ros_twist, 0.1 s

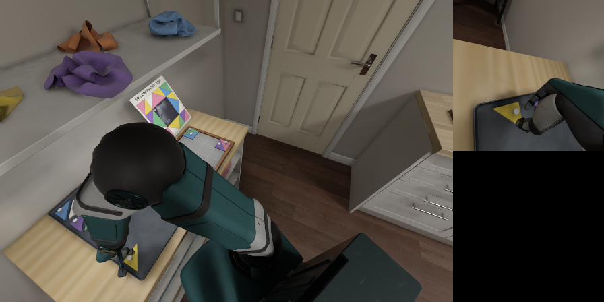R 310 341 64, 0 -26 -96, 40 88 -24, 11, tips 15 28 125, 15 65 125, 6 44 74. Base. Camera 4 130 769, 54 -37 -76, -56 -83 0

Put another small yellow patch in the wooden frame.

twist: {linear: {x: -0.005, y: 0.002, z: -0.019}, angular: {x: 0.00, y: 0.00, z: 0.00}}
gripper: {position: 0.011}
thumb: {thumb_x: 0.000, thumb_y: 0.000, thumb_z: 0.000}
index: {index_x: 0.000, index_y: 0.000, index_z: 0.000}
middle: {middle_x: 0.000, middle_y: 0.000, middle_z: 0.000}
cmd_vel: {linear: {x: 0.000, y: 0.000}, angular: {z: 0.00}}
